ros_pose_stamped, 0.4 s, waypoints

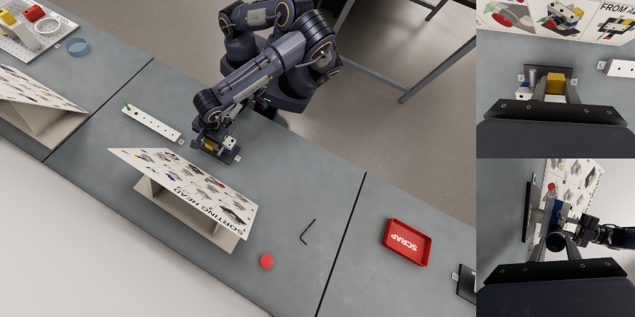R 418 -6 931, 100 0 0, 0 34 94, 36. L 551 -6 940, 0 -1 -100, 0 -100 1, 33. Base. Camera 838 204 1648, -37 -13 -92, -50 86 9
right_pose: {position: {x: 0.4184, y: -0.0058, z: 0.9314}, orientation: {x: 0.405, y: 0.581, z: 0.406, w: 0.577}}
right_gripper: {position: 0.0365}
left_pose: {position: {x: 0.5509, y: -0.0065, z: 0.9400}, orientation: {x: 1.000, y: -0.001, z: 0.002, w: 0.003}}
left_gripper: {position: 0.0335}
base: {forward: 0.0000, left: 0.0000, turn_left: 0.000}

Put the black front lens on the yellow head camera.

right_pose: {position: {x: 0.4210, y: -0.0054, z: 0.9319}, orientation: {x: 0.407, y: 0.579, z: 0.404, w: 0.580}}
right_gripper: {position: 0.0004}
left_pose: {position: {x: 0.5508, y: -0.0054, z: 0.9398}, orientation: {x: 1.000, y: 0.002, z: 0.000, w: 0.001}}
left_gripper: {position: 0.0000}
base: {forward: -0.0005, left: 0.0009, turn_left: -0.001}
